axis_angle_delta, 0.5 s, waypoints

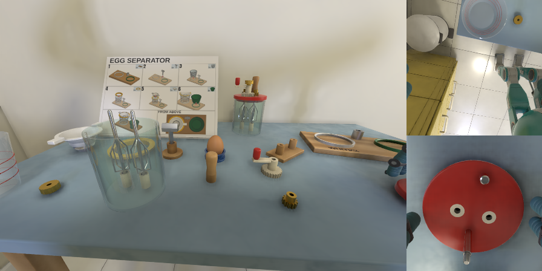R 323 -415 34, 0 0 -100, 99 11 0, 114, tips 0 -66 147, 12 65 148, -12 66 148. L 372 379 311, 0 0 -100, 0 -100 0, 126, tips 0 75 145, 12 -74 147, -12 -74 147. Base. Head -6 22. Camera 194 -10 198, 92 -10 -38, -11 -99 0

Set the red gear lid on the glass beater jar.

right position: 0.0 0.0 -1.2; rotation: 0.03 -0.81 0.59 0.1; gripper: 9.2; thumb: 0.0 0.7 -0.1; index: 0.0 -0.1 0.0; middle: 0.0 -0.2 0.0
left position: 0.0 0.0 0.0
